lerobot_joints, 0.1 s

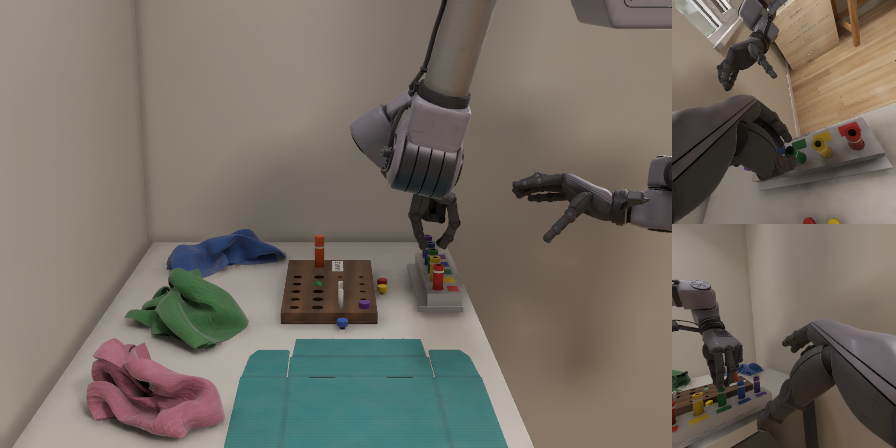R joints 16 -7 59 91 -66 -66, 489 61 132, -6 89 -44, 70 35 62, 96, tips 15 -12 123, 26 105 124, 5 106 125, -16 106 122, -40 102 103. L joints 5 13 95 48 -88 -71, 429 250 92, -1 0 -100, -27 96 0, 20, tips 15 -30 124, 22 -64 125, 5 -65 125, -11 -41 64, -27 -38 58. Torso joints 708. Base. Camera -1129 424 533, 97 0 -25, 0 -100 0
{"right_j1.pos": 16.0, "right_j2.pos": -6.6, "right_j3.pos": 59.2, "right_j4.pos": 91.4, "right_j5.pos": -65.8, "right_j6.pos": -66.2, "right_grip.pos": 100, "right_thumb_x.pos": 15.1, "right_thumb_y.pos": -12.1, "right_thumb_z.pos": 123.1, "right_index_x.pos": 25.9, "right_index_y.pos": 105.5, "right_index_z.pos": 124.4, "right_middle_x.pos": 5.0, "right_middle_y.pos": 106.4, "right_middle_z.pos": 125.3, "right_ring_x.pos": -16.1, "right_ring_y.pos": 106.2, "right_ring_z.pos": 121.7, "right_little_x.pos": -39.7, "right_little_y.pos": 102.0, "right_little_z.pos": 103.2, "left_j1.pos": 5.2, "left_j2.pos": 13.2, "left_j3.pos": 94.6, "left_j4.pos": 48.5, "left_j5.pos": -88.3, "left_j6.pos": -70.9, "left_grip.pos": 21, "left_thumb_x.pos": 14.7, "left_thumb_y.pos": -29.6, "left_thumb_z.pos": 124.2, "left_index_x.pos": 22.0, "left_index_y.pos": -64.0, "left_index_z.pos": 124.8, "left_middle_x.pos": 5.0, "left_middle_y.pos": -64.7, "left_middle_z.pos": 125.3, "left_ring_x.pos": -11.4, "left_ring_y.pos": -40.5, "left_ring_z.pos": 64.2, "left_little_x.pos": -27.2, "left_little_y.pos": -38.0, "left_little_z.pos": 57.8, "t1.pos": 708.1, "forward.pos": 0.0, "left.pos": 0.0, "turn_left.pos": 0.0}

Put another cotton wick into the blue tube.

{"right_j1.pos": 16.0, "right_j2.pos": -6.6, "right_j3.pos": 59.2, "right_j4.pos": 91.4, "right_j5.pos": -65.8, "right_j6.pos": -66.2, "right_grip.pos": 100, "right_thumb_x.pos": 15.0, "right_thumb_y.pos": -12.0, "right_thumb_z.pos": 123.1, "right_index_x.pos": 25.9, "right_index_y.pos": 105.4, "right_index_z.pos": 124.4, "right_middle_x.pos": 5.0, "right_middle_y.pos": 106.3, "right_middle_z.pos": 125.3, "right_ring_x.pos": -16.1, "right_ring_y.pos": 106.2, "right_ring_z.pos": 121.8, "right_little_x.pos": -39.7, "right_little_y.pos": 102.0, "right_little_z.pos": 103.2, "left_j1.pos": 5.1, "left_j2.pos": 13.4, "left_j3.pos": 95.6, "left_j4.pos": 48.7, "left_j5.pos": -88.9, "left_j6.pos": -70.2, "left_grip.pos": 21, "left_thumb_x.pos": 14.8, "left_thumb_y.pos": -28.9, "left_thumb_z.pos": 124.3, "left_index_x.pos": 22.0, "left_index_y.pos": -64.1, "left_index_z.pos": 124.8, "left_middle_x.pos": 5.0, "left_middle_y.pos": -64.5, "left_middle_z.pos": 125.3, "left_ring_x.pos": -11.5, "left_ring_y.pos": -40.1, "left_ring_z.pos": 65.5, "left_little_x.pos": -27.3, "left_little_y.pos": -37.6, "left_little_z.pos": 59.4, "t1.pos": 708.1, "forward.pos": 0.0, "left.pos": 0.0, "turn_left.pos": 0.0}
